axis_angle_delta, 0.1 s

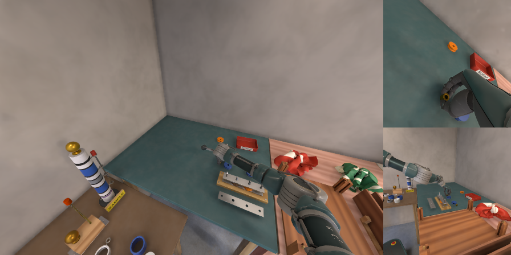R 693 -193 796, -1 0 -100, 91 -42 -1, 9, tips 15 35 124, 24 59 125, 6 58 125, -10 43 56, -22 42 51. Base. Camera 142 -5 1453, 82 -1 -57, -2 -100 0

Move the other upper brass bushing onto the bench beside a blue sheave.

position: 0.0 0.0 -0.1; rotation: -0.19 0.98 -0.05 0.2; gripper: 0.0; thumb: 0.0 0.3 -0.1; index: 0.0 -0.2 -0.1; middle: 0.0 -0.1 -0.1; ring: 0.0 0.0 0.0; little: 0.1 0.0 0.1
base: 0.0 0.0 0.0
